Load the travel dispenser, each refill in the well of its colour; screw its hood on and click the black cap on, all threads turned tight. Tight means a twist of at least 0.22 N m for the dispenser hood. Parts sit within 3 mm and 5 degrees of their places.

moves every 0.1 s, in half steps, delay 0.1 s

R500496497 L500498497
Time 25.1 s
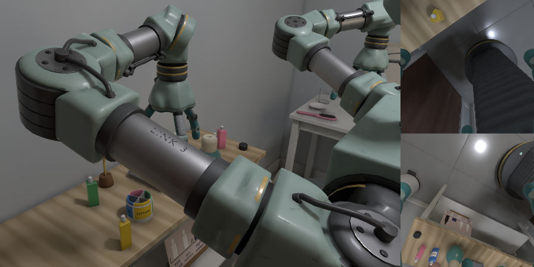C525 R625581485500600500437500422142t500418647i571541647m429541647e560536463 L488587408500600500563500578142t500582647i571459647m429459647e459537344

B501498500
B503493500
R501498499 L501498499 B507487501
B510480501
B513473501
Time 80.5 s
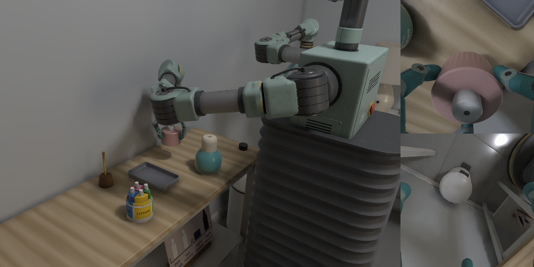C525 R627612641500600500440500420142t500418647i571541647m429541647e574570599 L478640535500600501416500445070t500543646i538479646m462478646e483586468

L466452318499396499500
L466458315499396499500
L466462315499396499500
L466466315499398499500
L465470317497402500500
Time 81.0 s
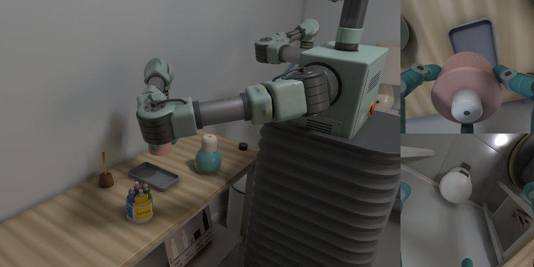C525 R628612641500600500440500420142t500418647i571541647m429541647e574570599 L470631496500600501479501402070t500543646i538479646m462478646e480584427

L468474322497412500500
L470480332497422500500
L476490360500438500500
L481498393500454500500
L490502435
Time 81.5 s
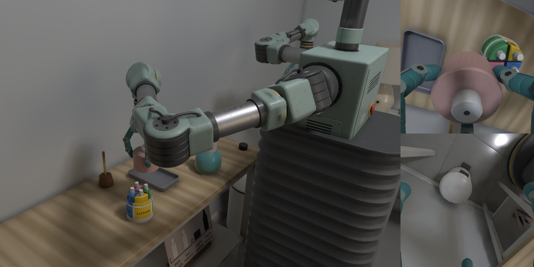C525 R627612640500600500440500420142t500418647i571541647m429541647e574570599 L464628467500600500527500404070t500543646i538479646m462478646e487581404

L495500468499486501500i461520483m537523483
hold
hold
hold
hold
hold
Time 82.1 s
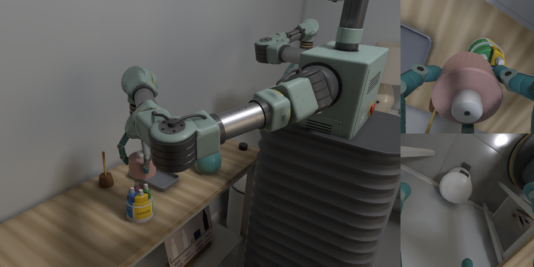C525 R627612641500600500440500420142t500418647i571541647m429541647e574570599 L463628462500600500535500406070t500543646i537478646m461479646e490580397

hold
L503498500
R504500501 L504498501
Li463521483m539521483
hold
R503498500
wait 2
L500502480
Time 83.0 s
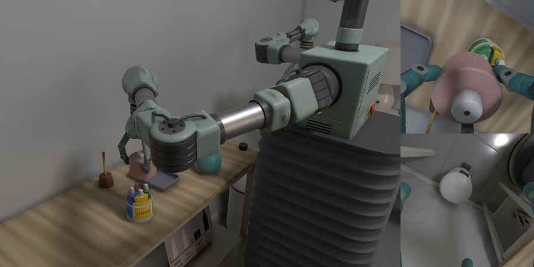C525 R628612641500600500440500420142t500418647i571541647m429541647e575570599 L463628462500600500535500406070t500543646i537478646m462478646e490581397

L496510460501500499500
L493522444
L493534441
L495550453
L498562473
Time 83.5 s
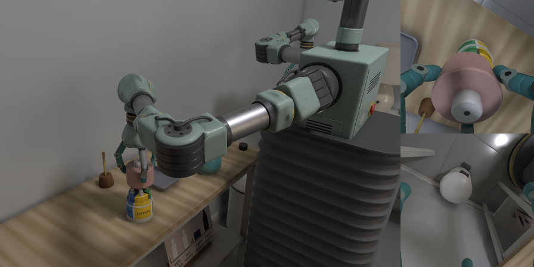C525 R628612641500600500440500420142t500418647i571541647m429541647e575570600 L462632454500600500535500406070t500543646i537478646m462478646e493580392

L500560489
L503548497
L503536500
L503526500
L503516500
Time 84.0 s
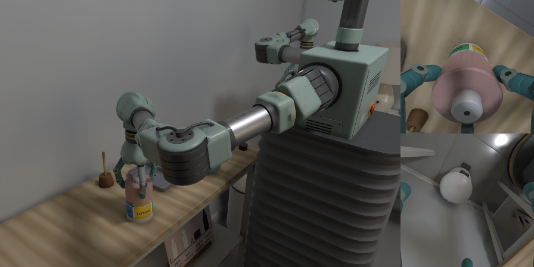C525 R628612641500600500440500420142t500418647i571541647m429541647e575570599 L461643452501600500535500406070t500543646i537478646m462478646e496583390

hold
L503502500
hold
hold
L503504500499514499500
L503506500500536500500
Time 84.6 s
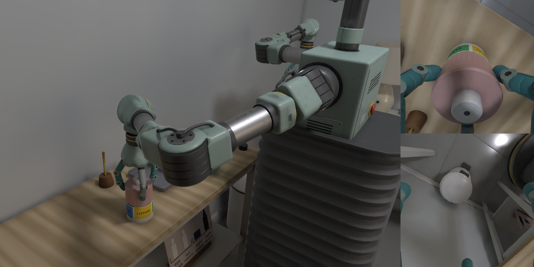C525 R628612641500600500440500420142t500418647i571541647m429541647e575570599 L461644452500600500535500406070t500543646i537478646m462478646e496583390

L503508500500564500500
L501508499500590500500
L501510499499608499500
L501510499499618499500
L501508499500622497500
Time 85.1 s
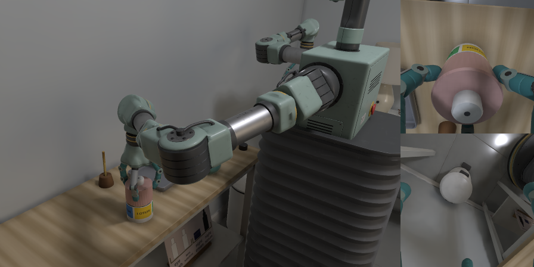C525 R628612641500600500440500420142t500418647i571541647m429541647e575570599 L461644452500600500486500401070t500543646i537478646m462479646e495582390

L501510499500624497500
L501510499501624499500
L501508499500624500500
L501508499500624500500
L501508499500624500500
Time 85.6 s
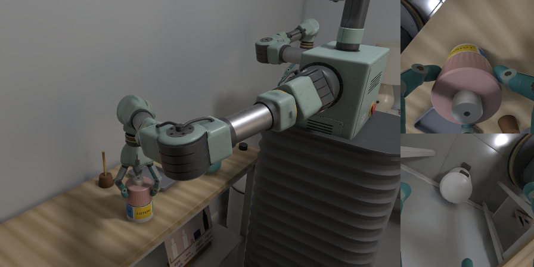C525 R628612641500600500440500420142t500418647i571541647m429541647e575570599 L461645451500600500418500443070t500543646i537478646m462478646e495580389

L501510499499624499500
L501510499499624499500
L501510499500624500500
L501510499500624500500
L501508499500624500500
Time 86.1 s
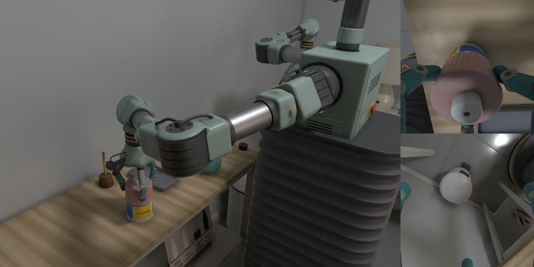C525 R628612641500600500440500420142t500418647i571541647m429541647e575570599 L461645452500600500403500523070t500542646i537478646m462478646e495579390

L503510500500624500500
L503510500500624500500
L503510500500624500500
L503508500500624500500
L503508500500624500500
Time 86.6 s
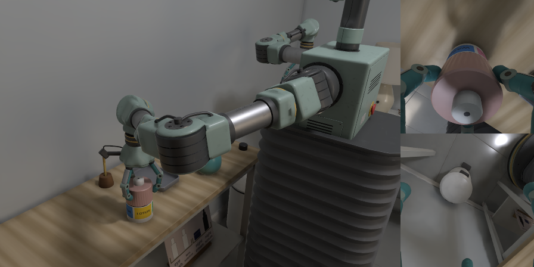C525 R628612641500600500440500420142t500418647i571541647m429541647e575570599 L461645452500600500458500591070t500542646i537478646m462478646e494577390

L503510500500624500500
L503510500500624500500
L503510500500624500500
L504508498500626500500
L503508497500626500500
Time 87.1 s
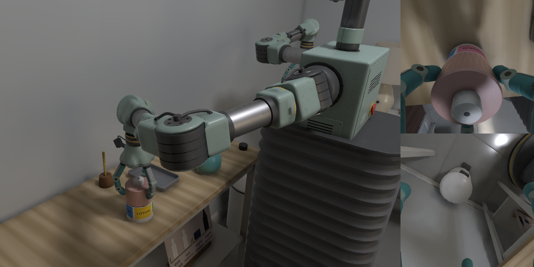C525 R628612641500600500440500420142t500418647i571541647m429541647e575570599 L461645452500600500531500595070t500542646i537478646m462478646e494576390

L503510497500624500500
L503510497500624500500
L503510497501624499500
L503510497501624499500
L503508497501624499500
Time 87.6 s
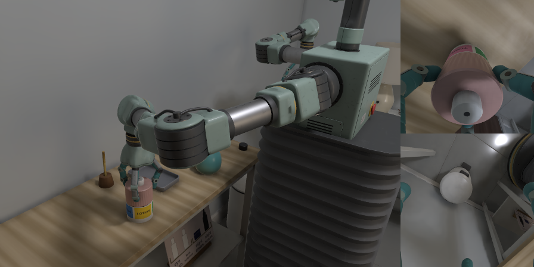C525 R628612641500600500440500420142t500418647i571541647m429541647e575570599 L461645452500600500592500540070t500542646i537478646m462478646e494575390

L503510497500624500500
L503510497500610500500
L501510499500576500500
Lm539520483
hold
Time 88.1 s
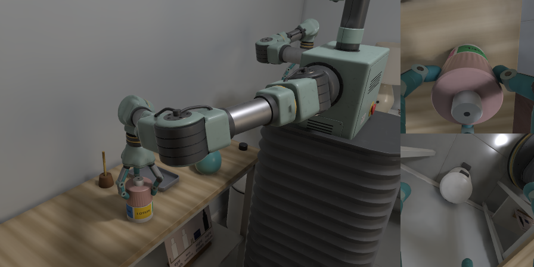C525 R628612641500600500440500420142t500418647i571541647m429541647e575570599 L462645452500600500596500472070t500543646i537478646m462478646e494574390

L501508499501508499500
hold
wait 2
L501500499500500500500t500475493i467519487m534518487
Lt500489498i485508497m515508497
L501502499t500501500i500500501m500500501
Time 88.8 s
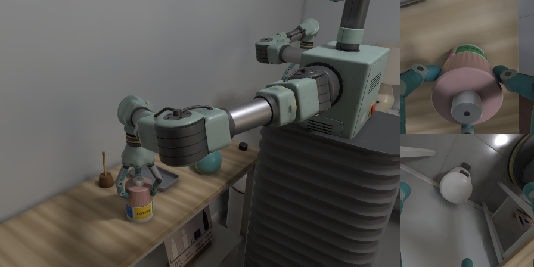C525 R628612641500600500440500420142t500418647i571541647m429541647e575570599 L462645452500600500594500467070t500543646i537478646m462478646e494574390

L501502499500494500500t500502500i501499500m499499500
L501502499500458500500t500502500i502498500m498498500
L501502499499414499500t500503500i503498500m497498500
L501498499500380500500t500506500i506497500m495497500
L503496500500364500500m496498500
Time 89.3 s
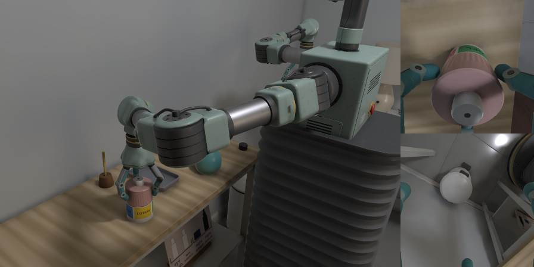C525 R628612641500600500440500420142t500418647i571541647m429541647e575570599 L461646452500600500599500484077t500546646i540476646m459476646e494574390

L503496500500358500500i503498500
L503498500500356500500t500501501
L500498500500354500500
L500498500500354500500
L501498499500354500500
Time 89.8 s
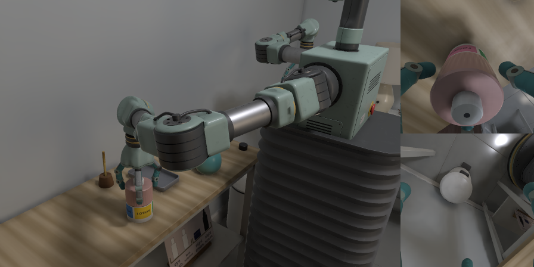C525 R628612641500600500440500420142t500418647i571541647m429541647e575570600 L461646452501600500563500578087t500551647i544474647m455474646e494576390

L501496499500354500500
L501496499500354500500
L501496499500354500500
L501498499499354501500
L503498497497354500500
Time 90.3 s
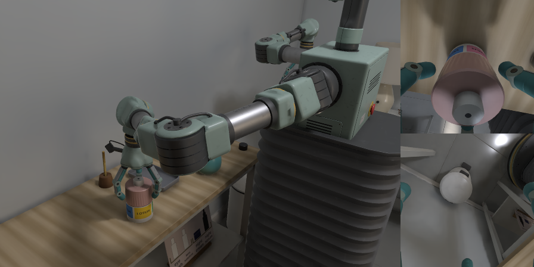C525 R628612641500600500440500420142t500418647i571541647m429541647e575570599 L461645452501600500479500598087t500551647i544474647m455474646e495578390

L503498500500356500500
L504498498500354500500
L504498498500354500500
L504496498500354500500
L504496498499354499500
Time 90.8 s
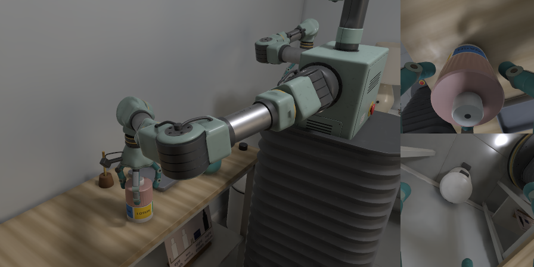C525 R628612641500600500440500420142t500418647i571541647m429541647e575570599 L461646451500600500407500536087t500551647i544474647m455474646e495580390

L503496500499356499500
L503498500500356500500e499508504
L503498500499354501500
L504498498499354501500
L503498500499354499500
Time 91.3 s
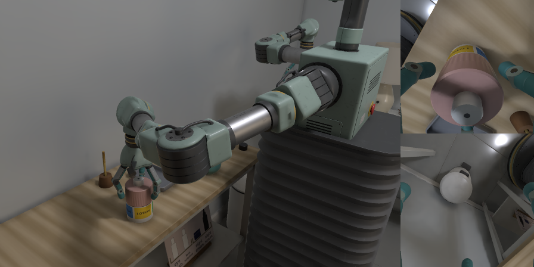C525 R628612641500600500440500420142t500418647i571541647m429541647e575570599 L461646451500600500419500442087t500551647i544474647m455474646e495582389

L503498500500354500500
L503498500500354500500
L503498500500354500500
L504496501500362500500
L503496500500398500500
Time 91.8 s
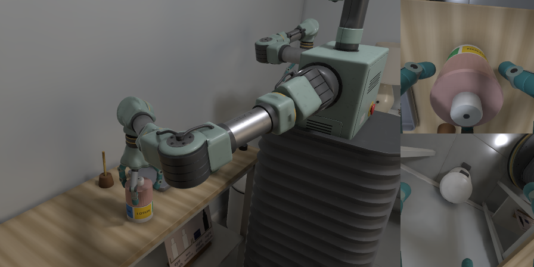C525 R628612641500600500440500420142t500418647i571541647m429541647e575570599 L461646451500600500505500400087t500551647i544474647m455474646e496585390

hold
hold
Lt500496500i497503500m504502500
Lt500495500i496503500
Li496503500m505502500
